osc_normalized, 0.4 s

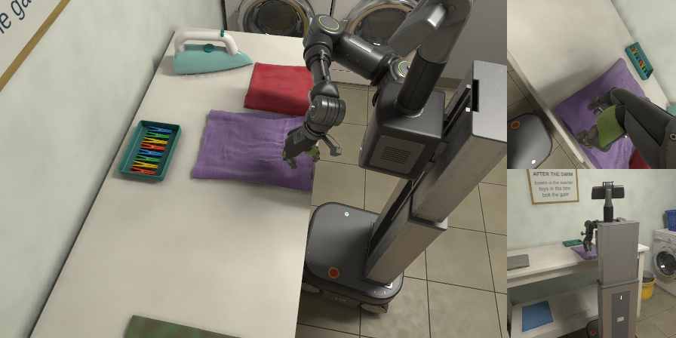R 267 94 692, -30 -19 -94, 89 29 -34, 44, tips 16 20 113, 26 80 114, 7 81 114, -12 46 64, -26 44 58. Camera 191 685 1560, 20 -51 -84, -95 -32 -3

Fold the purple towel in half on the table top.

[0.294, -0.165, 0.115, 0.056, 0.035, 0.379, -0.06, 0.000, 0.000, 0.000, 0.000, 0.000, 0.000, 0.000, 0.000, 0.000, 0.000, 0.000, 0.000, 0.000, 0.000, 0.000]
